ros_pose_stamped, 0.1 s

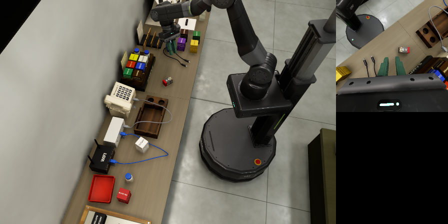R 479 -221 158, -15 46 -87, 82 56 16, 18. Base. Camera 627 832 1253, -6 -52 -85, -99 11 0
pose: {position: {x: 0.4790, y: -0.2207, z: 0.1576}, orientation: {x: -0.435, y: -0.864, z: -0.180, w: 0.177}}
gripper: {position: 0.0177}
base: {forward: 0.0000, left: 0.0000, turn_left: 0.000}

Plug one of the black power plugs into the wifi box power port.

pose: {position: {x: 0.4630, y: -0.2498, z: 0.1499}, orientation: {x: -0.380, y: -0.893, z: -0.130, w: 0.204}}
base: {forward: 0.0001, left: 0.0000, turn_left: 0.000}
